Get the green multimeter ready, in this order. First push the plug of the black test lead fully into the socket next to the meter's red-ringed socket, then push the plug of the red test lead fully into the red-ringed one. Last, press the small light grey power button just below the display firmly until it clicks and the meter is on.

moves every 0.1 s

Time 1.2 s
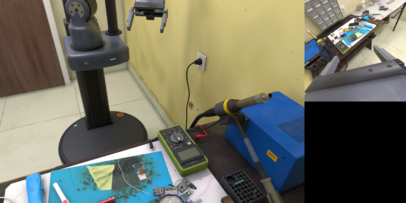C536 R493564451483551416402498519110e450469505

R499500500
R499503495499499501500
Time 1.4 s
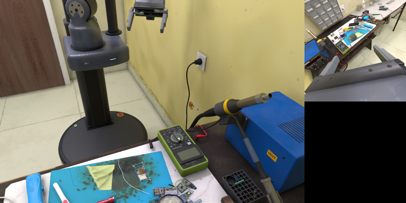C536 R493565451483551416402498519110e450469505

R499509488498496502460
R500515479498494502460
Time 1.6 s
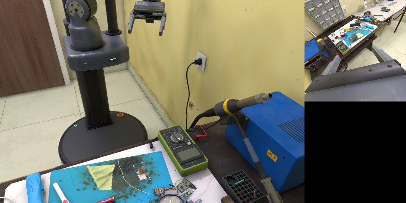C536 R493567447485550414401497515097e452470504

R500520472498493503460
R500525465499492503460
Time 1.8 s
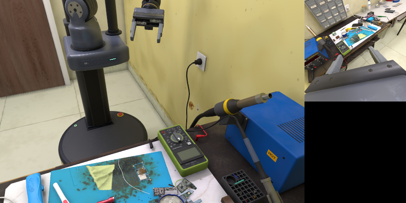C536 R493572441489548413401494510079e456471501

R501529460500491502460
R501531457502491501460
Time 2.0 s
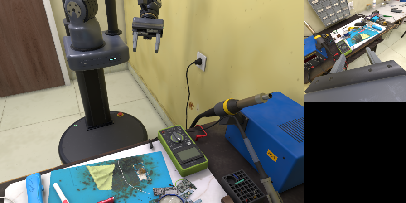C536 R494579432494549413400493503061e461474496

R500532456503491501460
R499532456505491500464
